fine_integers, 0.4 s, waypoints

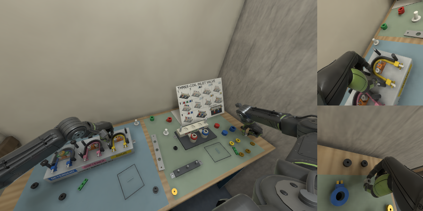R 294 -742 871, -1 0 -100, -50 -86 0, 4, tips 15 32 124, 16 58 125, 6 44 73, -10 40 65, -21 39 58. L 524 81 967, 0 0 -100, -82 57 0, 9, tips 17 -30 124, 16 -66 126, 7 -44 67, -10 -41 59, -22 -40 54. Base. Camera 104 -37 1453, 73 -29 -61, -37 -93 0
29372,-74199,87146,-30322,8171,125,383,1535,3207,12405,1614,5776,12495,609,4403,7296,-981,4047,6466,-2110,3938,5825,52366,8138,96657,-14636,27776,-64,948,1683,-3043,12356,1583,-6564,12573,670,-4417,6675,-1026,-4150,5889,-2161,-4008,5377,0,0,0

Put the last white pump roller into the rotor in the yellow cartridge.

31054,-68412,92117,-30787,6228,89,0,1621,4344,12042,1750,4786,12208,611,4400,6873,-978,4041,6043,-2010,3938,5525,47142,14472,96942,-4699,31017,0,1324,1487,-2743,12402,1483,-6664,12572,570,-4517,7075,-1020,-4098,6428,-2180,-3970,5797,4,4,2
